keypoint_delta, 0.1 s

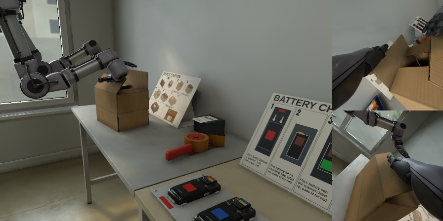R -258 226 1191, -5 88 47, -31 -46 83, 30, tips 55 104 74, 30 143 97, 5 153 102, -20 143 99, -44 122 85. L -273 176 1446, 38 92 -13, -91 40 15, 30, tips 56 -103 74, 30 -143 97, 5 -153 102, -20 -144 97, -44 -122 85. Base. Camera 434, 0 26 96, 100 -1 0

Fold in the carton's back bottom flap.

R499504500499499499502505492t501500500i500500500m500497504r501492508l500499501 L499515500500500500500500500i500499500m500500500r500500500l500500499 B500500500
